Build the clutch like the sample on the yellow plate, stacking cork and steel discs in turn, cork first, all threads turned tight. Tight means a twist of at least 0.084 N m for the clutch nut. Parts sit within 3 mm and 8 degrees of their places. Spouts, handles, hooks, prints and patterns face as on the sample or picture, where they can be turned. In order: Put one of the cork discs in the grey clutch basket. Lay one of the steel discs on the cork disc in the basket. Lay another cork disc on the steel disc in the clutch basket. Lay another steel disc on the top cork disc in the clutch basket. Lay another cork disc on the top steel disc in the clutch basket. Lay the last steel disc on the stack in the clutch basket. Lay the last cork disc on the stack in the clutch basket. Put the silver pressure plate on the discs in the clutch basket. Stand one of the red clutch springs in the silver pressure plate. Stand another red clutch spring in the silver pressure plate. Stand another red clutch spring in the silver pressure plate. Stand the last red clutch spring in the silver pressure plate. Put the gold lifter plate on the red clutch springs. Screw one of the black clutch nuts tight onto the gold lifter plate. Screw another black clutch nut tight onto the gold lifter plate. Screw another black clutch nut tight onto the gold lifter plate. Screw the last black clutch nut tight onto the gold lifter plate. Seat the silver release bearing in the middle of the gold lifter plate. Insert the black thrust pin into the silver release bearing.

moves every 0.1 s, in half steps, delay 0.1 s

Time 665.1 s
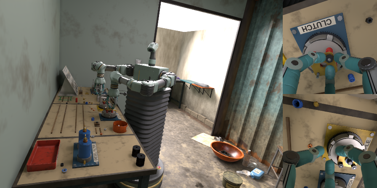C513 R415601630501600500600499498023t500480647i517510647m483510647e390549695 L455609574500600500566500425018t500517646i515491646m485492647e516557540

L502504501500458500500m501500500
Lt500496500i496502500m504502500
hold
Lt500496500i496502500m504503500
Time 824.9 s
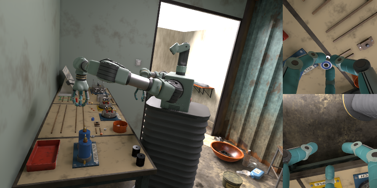C513 R510602631500600500456500410050t500467647i528516647m472516647e563551676 L416586508500600500476500597013t500509646i515492646m483491646e462524455

L538496644
L543498642502496501500
L549500641500496500500m514503494
L555504637500494500500i487501494
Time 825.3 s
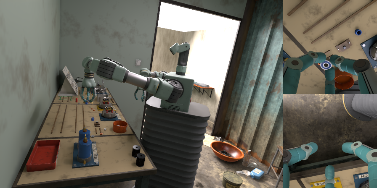C513 R510602631500600500456500410050t500467647i528516647m472516647e563551676 L421585528500600500474500597014t500509646i515492646m483491646e459524466

L559508635
L565514632502496501500
L569518629502496501500
L574526625
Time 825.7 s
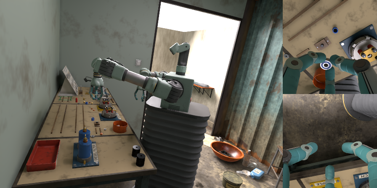C513 R510602631500600500456500410050t500467647i528516647m472516647e563551676 L431588552500600500471500596013t500509646i515492646m483491646e458525486

L574530621501496498500
L573540613500496500500
L569546602500496500500
L560552580502496501500
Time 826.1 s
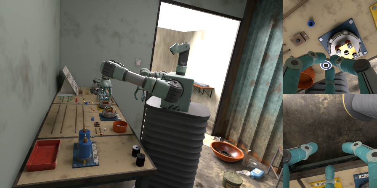C513 R510602631500600500456500410050t500467647i528516647m472516647e563551676 L442594571500600499469501595013t500509646i515492646m483491646e459529502

L547554559
L532554537
L519552520
L509546508
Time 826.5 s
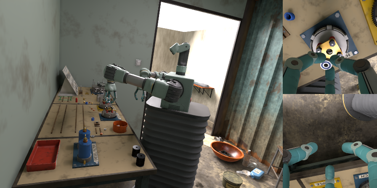C513 R510602631500600500456500410050t500467647i528516647m472516647e563551676 L447601579500600500468500595013t500509646i515492646m483491646e460534509

L506538501
L504524498
hold
L502502497
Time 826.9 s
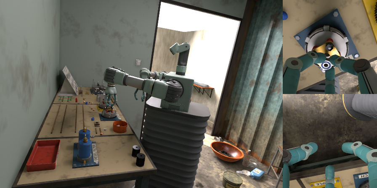C513 R510602631500600500456500410050t500467647i528516647m472516647e563551676 L448607580500600500468500595013t500509646i515492646m483491646e460538510

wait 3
Li487502495
L501496494
hold
Lt500499499i487502494
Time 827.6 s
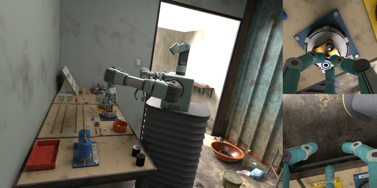C513 R510602631500600500456500410050t500467647i528516647m472516647e563551676 L448608579500600500468500595014t500509646i515492646m483491646e460538510

hold
hold
L502500497
L501504494
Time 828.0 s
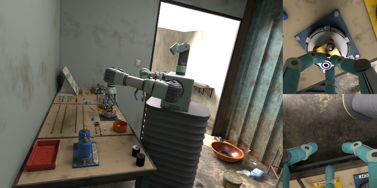C513 R510602631500600500456500410050t500467647i528516647m472516647e563551676 L448607579500600500468500595014t500509645i515492646m483491646e460538510

L501508494498500499500
L501510494
L502510497
L504510498
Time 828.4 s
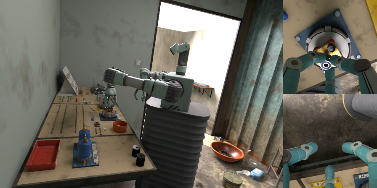C513 R510602631500600500456500410050t500467647i528516647m472516647e563551676 L448609579500600500468500595014t500509645i515492646m483491646e460539510

L504510498
L502510497
L502510497
L502510497
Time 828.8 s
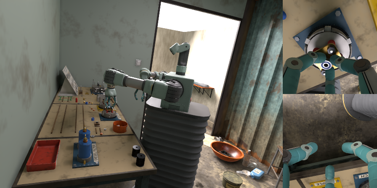C513 R510602631500600500456500410050t500467647i528516647m472516647e563551676 L448611579500600499468501595013t500509645i515492646m483491646e460541510

L502510497
L502496497
hold
hold
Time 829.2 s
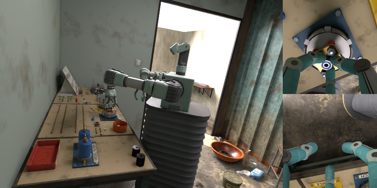C513 R510602631499600500456500410050t500467647i528516647m472516647e563551676 L448611579500600499468501595013t500509645i515492646m484492646e460541510

hold
hold
hold
Lt500499500i490502496m511503495
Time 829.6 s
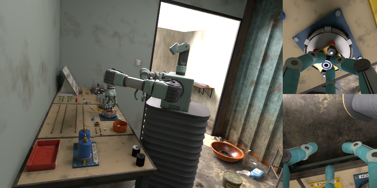C513 R510602631500600500456500410050t500467647i528516647m472516647e563551676 L448611579500600499468501595013t500509645i515492646m483492646e460541510

Lt500499500i495501498m505500498
Lt500501500i501500500m499500500
Lt500502500i502499500m499499500
Lt500503500i502498500m498498500
